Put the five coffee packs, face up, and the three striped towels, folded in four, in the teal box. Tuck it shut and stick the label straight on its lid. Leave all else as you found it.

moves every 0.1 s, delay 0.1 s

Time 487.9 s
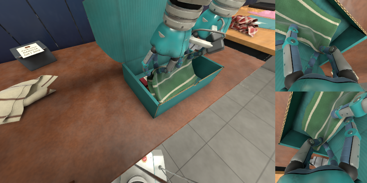C552 R547548323492599513465485593000t500499623i575500622m500512621r467500624e615483282 L517547304492599513535515408000t500502621i576500622m500488621r467500623e451476296 E500552

hold
hold
R499501501502500501500 L499501501501500501500
R498503503503500502500 L498503503503500502500
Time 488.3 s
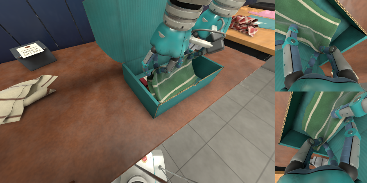C552 R547548323491599514465484592000t500499623i575500622m500513621r467500624e615483282 L517547305491599514535516408000t500502621i576500622m500488621r467500623e451476296 E500552

R497505504503500502500 L497505504504500502500
R495506506504500502500 L496506505504500503500
R495508508505500503500 L494508507505500503500
R494509509506500504500 L494509509506500503500
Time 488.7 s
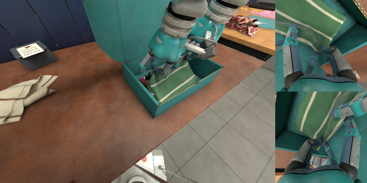C552 R545552326488597520466477591000t500499623i575500622m500513621r467500624e614486281 L515551307488597520534523409000t500502621i576500622m500488621r467500623e452477295 E500552

R494509509506500504500 L494509509506500504500
R494509509506500504500 L494509509505500504500
R494509509506500503500 L494510509505500503500
R494509509506500503500 L494510508505500503500
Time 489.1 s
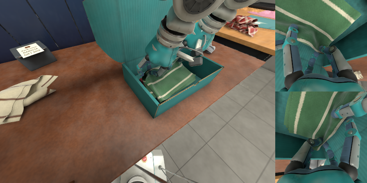C552 R542557331483594528468467589000t500499623i575500622m500513621r467500624e613491280 L512555312482594528533532411000t500502621i576500622m500488621r467500623e454479295 E500552

R494509509505500503500 L493509509505500503500
R494509509505500503500 L494509509505500503500
R494507508504500503500 L494508508505500503500
R495506506503500502500 L495506506504500502500
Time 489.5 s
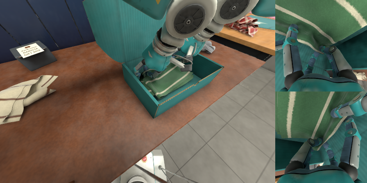C552 R539561335478591535469460586000t500499623i575500622m500513621r467500624e611495280 L509560317478591535531541414000t500502621i576500622m500488621r467500623e455480294 E500552

R497504505503500501500 L496505504
R498503503502500501500 L498503503501500501500
L499501502501500501500
hold
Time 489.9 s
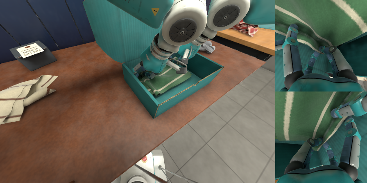C552 R538563337477590537470457585000t500499623i575500622m500513621r467500624e610496280 L509562318477590537531543415000t500502621i576500622m500488621r467500623e456481293 E500552

L499499499
hold
Lt500503501m500499501
Lt500505499m500494502
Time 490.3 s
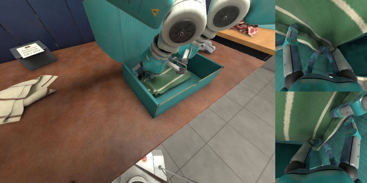C552 R538563337477590537470457585000t500499623i575500622m500513621r467500624e611496280 L508562318477590537531543415001t500502621i576500622m500488621r467500623e456481293 E500552

hold
Lt500505499
Lt500507501
Lt500508501
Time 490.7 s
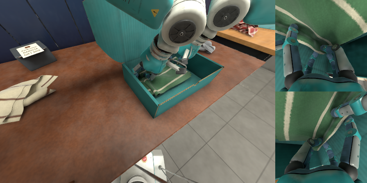C552 R538563337477590537470457585000t500499623i575500622m500513621r467500624e611496280 L508562318477590537531543415013t500508620i576500622m500482623r467500623e456481293 E500552

Lt500509502
Lt500510502
Lt500511502
hold
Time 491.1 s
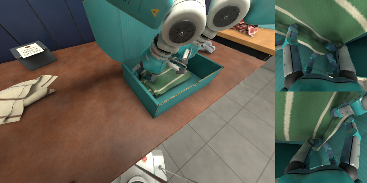C552 R538563337477590537470457585000t500499623i575500622m500513621r467500624e611496280 L508562318477590537531543415025t500520622i576500622m500482623r467500623e456481293 E500552

hold
hold
hold
Rt500495500m500506502
hold
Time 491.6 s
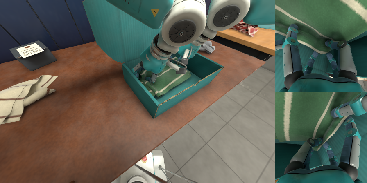C552 R538563337477590537470457585002t500498622i575500622m500513622r467500624e611496280 L508562318477590537531543415028t500524623i576500622m500482623r467500623e456481293 E500552

Rt500495500
Rt500495500
Rt500495499
Rt500495499
